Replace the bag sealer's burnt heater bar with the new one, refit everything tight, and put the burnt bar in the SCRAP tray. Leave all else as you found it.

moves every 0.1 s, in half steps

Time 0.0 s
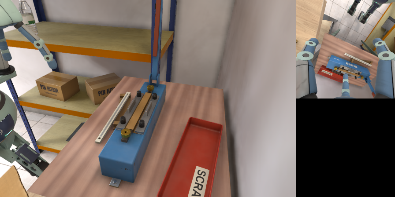C533 R425548354500600500534501594142t500418647i571541647m429541647e352463396

hold
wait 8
R500502500500502500500t500501500i499500500m501500500
R502508499500516500500t500512500i490494500m510494500
R504516499501530502500
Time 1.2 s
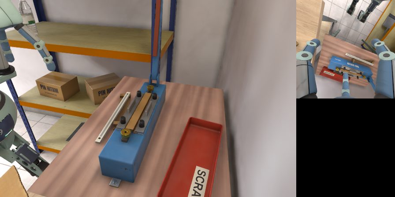C533 R425549354500600500539501592140t500422647i567539647m433539647e352463396

R504522501501534502500t500510499i491495499m509495499
R504522501502536499500t500507499i491495499m509495499
R503520501502536499500t500506500i490495500m510495500
R504520499500536500500t500505500i490494500m510494500
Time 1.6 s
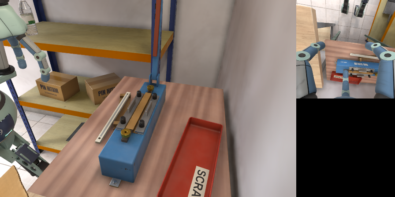C533 R426554354499600501565500576108t500436647i553531647m447531647e354464395

R504520499501536502500t500506500i489494500m511494500
R504520499501536502500t500507500i490494500m510494500
R504522499500536500500t500508500i490494500m510494500
R504522501500536500500t500509500i490494500m510494500
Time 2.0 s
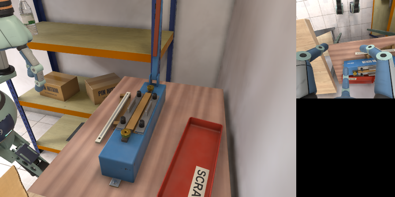C533 R427559354499600501583500556084t500444647i540524647m460523647e357464393

R503520501502536499500t500509500i490494500m510494500
R504520499502536499500t500509500i490494500m510494500
R504520499501536502500t500511500i490494500m510494500
R504522501501536502500t500512500i489494500m511494500
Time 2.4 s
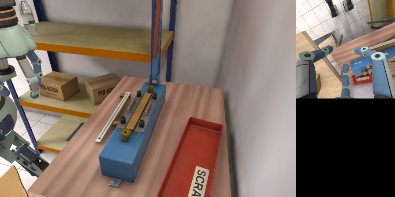C533 R428563354499600502595501531056t500457647i528516647m472516647e359465392

R504522501500536500500t500512500i489494500m511494500
R502520499500536500500t500512500i495497500m505497500
R502520499500536500500t500512500i496497500m504497500
R504520501500536500500i499499500m501499500
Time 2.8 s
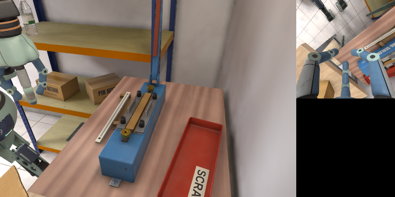C533 R428568354499600503600501504034t500473647i521512647m479512647e361465391

R504520501500536500500t500509496i484491493m516491493
R504520499500536500500t500504500i499499500m501499500
R504520499500536500500t500511497i487493494m513493494
R504520501500532500500t500500502i506504503m494504503
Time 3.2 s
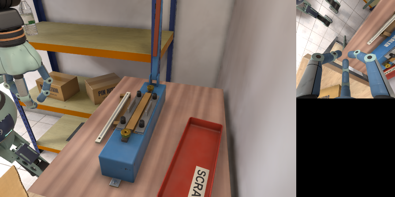C533 R429571354500600503598501480017t500480645i513507644m487507644e363466390

R503512501500520500500
hold
hold
hold
hold
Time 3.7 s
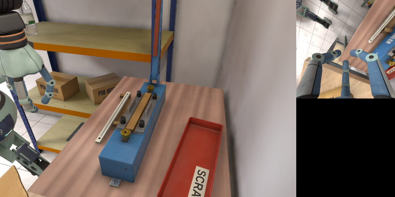C533 R430573354500600503596501471027t500478647i518511647m482511647e364466389

B505504500
B514510500
B524516500
B532522500
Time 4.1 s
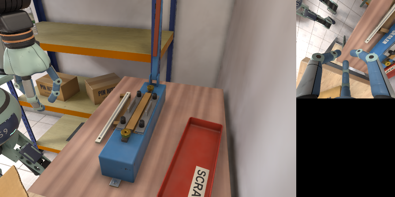C533 R435573356500600503596500471027t500478647i519511647m481511647e370466391

B539528500
B544532500
B547533501
B548534501
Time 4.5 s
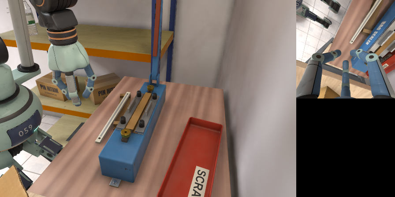C533 R454573361500600503596501471027t500478647i519511647m481511647e392466397

B547533500
B544531500
B538527500
B531522500
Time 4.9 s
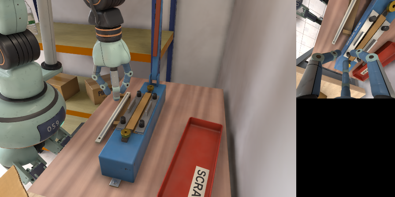C533 R481573368500600502596501472027t500478647i519511647m481511647e415466403

B523516500
B513509500
hold
hold
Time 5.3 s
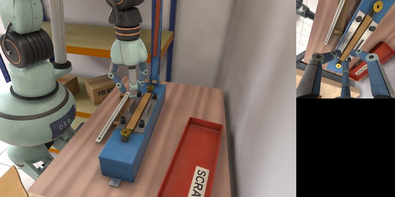C533 R489573370500600502596501472027t500478647i519511647m481511647e423466406

hold
hold
hold
hold
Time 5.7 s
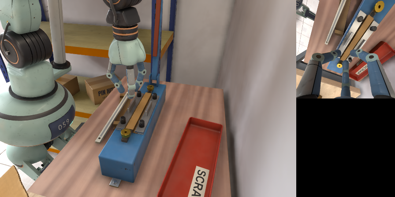C533 R488573370500600503596501472027t500478647i519511647m481511647e422466406

hold
R491494478
R481496456498500501500
R479524450
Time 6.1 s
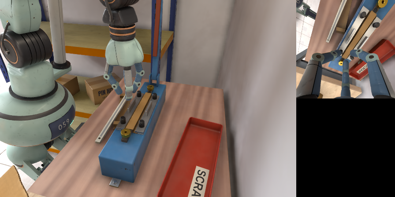C533 R486572365500600502596501472027t500478647i519511647m481511647e422466405

R482558458
R489570474498500501500
R497564490496500499500
R499548498
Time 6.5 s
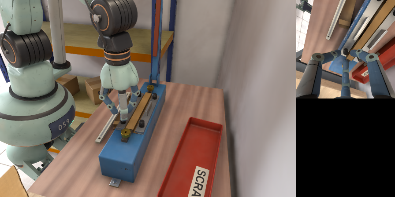C533 R484585359500600501596500472028t500478647i519511647m481511647e428469400

R498530501
R500514500
hold
hold
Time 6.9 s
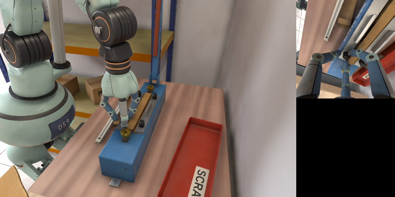C533 R483590359500600500596500472028t500478647i519511647m481511647e430470399

hold
Rt500505500i496497500m505497500
R500502500
Rt500505500i495497500m505497500
Rt500505500i495497500m505497500
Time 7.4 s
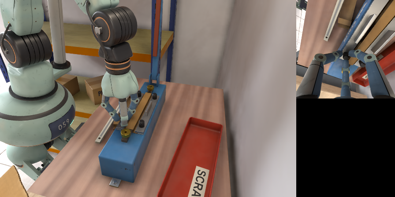C533 R483590359500600500596500472018t500483647i515509647m486509647e431470399

Rt500505500i495497500m505497500
Rt500503500i499499500m505497500
Rt500505497i493496496m506496496
Rt500515492i480489488m518489488
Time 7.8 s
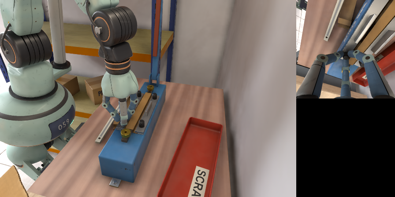C533 R483590359500600500596500472012t500486647i513507647m489506647e430470399

Rt500520488i475485482m524486482
Rt500519490m523487484
Rt500518490i477485483m522488484
hold
Rm522489485
Rt500519489i476484482m524489483
Rt500518490i477484483m522490485
R501498502t500519489i476483482m524489483
R501494502t500521487i473482478m526487480
R501490502t500524485i471480475m529486477
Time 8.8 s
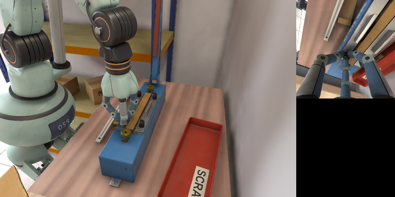C533 R483590359500600500596500472009t500487646i512507647m490505646e431470399

R501488502t500525484i469479473m530485475
R501486502
R501484502
Rt500522486i472481477m526488480
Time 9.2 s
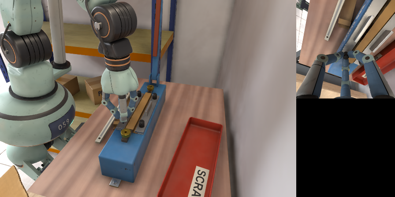C533 R483588359500600500596500472009t500487646i512507647m491505645e429469399

R500496500t500517490i477484483m520491487
hold
Ri476483482m520491487
Rt500518490
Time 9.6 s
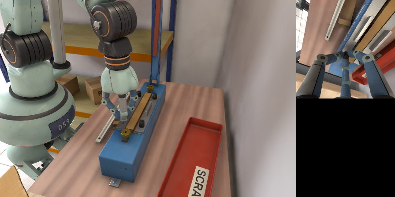C533 R483587359500600500596500472009t500487646i513507647m492505645e429469400

R500496500t500515492i479486486m517493490
R499488498t500513493i481487488m514494492
R496480489t500512494i482488489m512494493
R494476470t500511494i483489489m511494494
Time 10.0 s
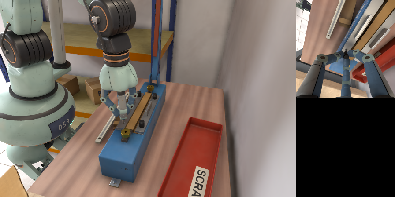C533 R483585358500600500596500472010t500487646i514506647m492507645e428468400

R490480449t501510495i483490490m509494495
R484488425i484491490
R482502413500498500500t501510495i483492490
R482518413t501510495m508493494
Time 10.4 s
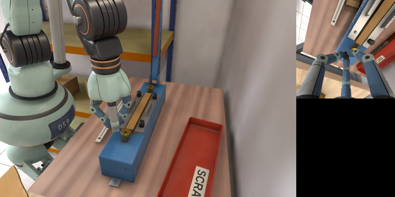C533 R479583341500600501596500472010t500487646i514505647m492508646e430470395

R486532433t501511495i481492490m510491494
R492542463t501512494i480491488m511490492
R498540486t501513494m513490492
R499530498t501513494
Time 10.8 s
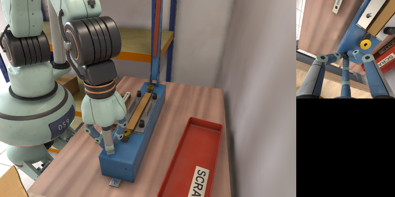C533 R478591334500600501596500473010t500487646i513506647m491507646e434474388

R500518500t501513493
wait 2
Rt501509495i485493492m510493494
Rt500503499i495497498m503497498
Rt500499500i501500500m499501500
Rt500497500i503502500m497502500
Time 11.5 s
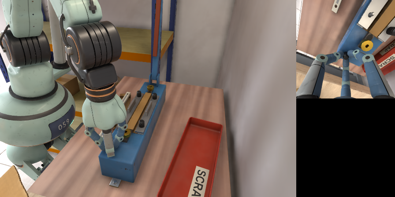C533 R478592334500600500596500473012t500486647i514506647m490507646e435474387

Rt500495500i504503500m496502500
Rt500492500i506505499m491504500
Rt500495500i504503499m493503500
Ri502502500
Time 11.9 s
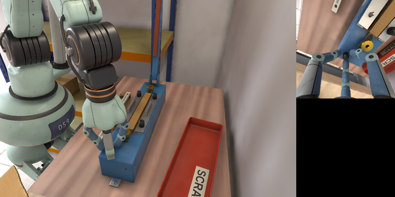C533 R478592334500600500596500473026t500478646i519510646m483511646e435475387

hold
hold
R500476500
R502454506
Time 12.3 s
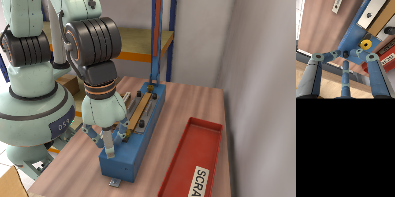C533 R478589334500600500596500473028t500478646i519511647m481511646e434474388

R506450530
R514460556
R520478580
R524492591
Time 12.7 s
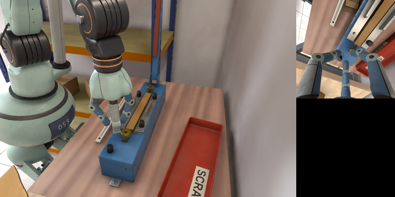C533 R481582348500600500596500473028t500478646i519511647m481511646e429470396

R523498596
R523500596
R523500596
R525500595
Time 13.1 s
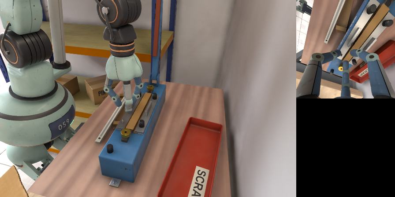C533 R486582366500600500596500472028t500478646i519511647m481511646e426467403

R525500597
R523500596
R522504592
R521510584
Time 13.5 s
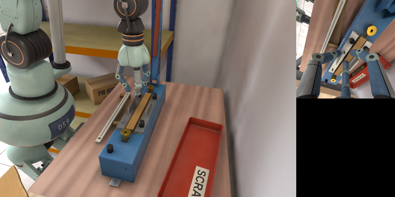C533 R492582389500600499596499473028t500478646i519511647m481511646e424467407

R515524558
R509536533
R504534513
R501526504
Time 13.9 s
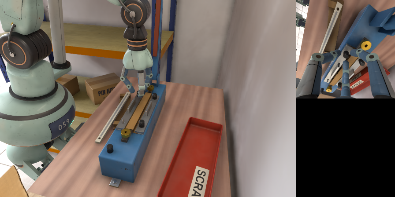C533 R494589395500600500596500473028t500478646i519511647m481511646e429468407

R500514500
hold
hold
Rt500505500i495498500m504497500
hold
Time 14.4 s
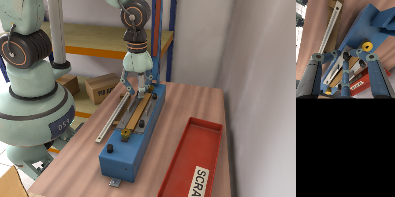C533 R494590395501600500596500473026t500479646i519511647m482511646e430468407

R500498500t500505500i495497500
Rt500505500i495497500m504498500
Rt500505500i495497500m504498500
Rt500505500i499499499m504498500
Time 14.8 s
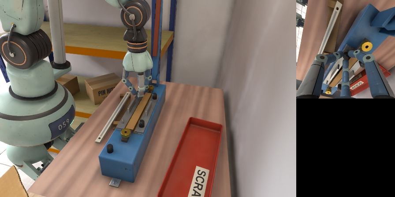C533 R494590395501600500596500473015t500486647i514508648m487508647e430468407

Rt500499500m504497500
Rt500505497i492495496m505497497
Rt500514493i480488489m516491490
Rt500520489i474485483m522487484
Rm521488485
Rt500518490
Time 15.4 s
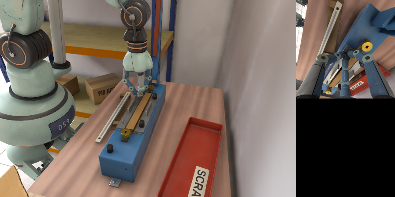C533 R494590395500600500596500473010t500488646i512507647m489505646e430468407

Rm521490486
hold
hold
R502496499
R502492499
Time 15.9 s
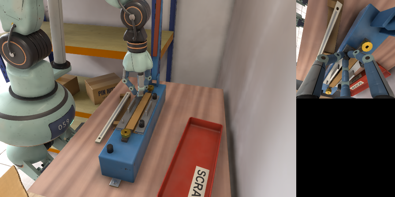C533 R494590395500600500596500473010t500488646i512507647m489505645e430468407

R500490500t500519489i474485482m523489485
R500488500t500521487i472483478m525488481
R500486500t500523485i469482475m528486477
R500486500t500524485i468481474m529485477
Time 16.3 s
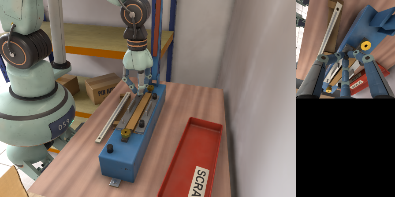C533 R494588395501600500596499473009t500489646i512507647m490505645e428468407

Rt500519489i473484481m523489484
Rt500517491i476485484m521491487
Ri476485483
Ri475484482
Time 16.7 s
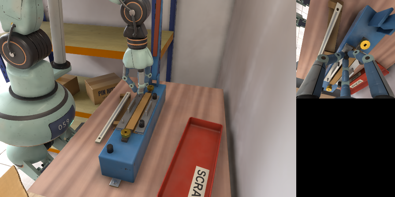C533 R494587395501600500596500473009t500489646i513507647m490506645e428468407

hold
hold
R500490500t500514492i478487486m518493489
R497480503t500513493i481488488m516494491
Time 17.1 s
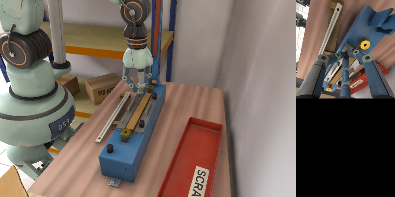C533 R494586395500600500596500473009t500489646i513507647m490506645e428467407

R489476516t500511494i482489489m514495492
R480476534t500510495i483490490m513496493
R466482555i484490490m512496494
R459492574501500502500t501509495i485490491m511496494
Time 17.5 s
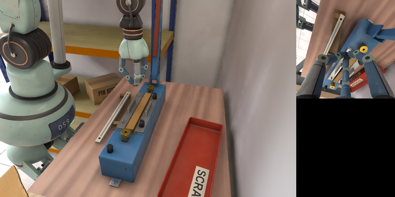C533 R490582403501600500596499473010t500488646i513507647m490507646e420465409

R468498588i484490490
R483500596t501510495i482489489m513495493
R501506599t501512494i480488488m515494492
R512520595503502501500i480488487m515494491
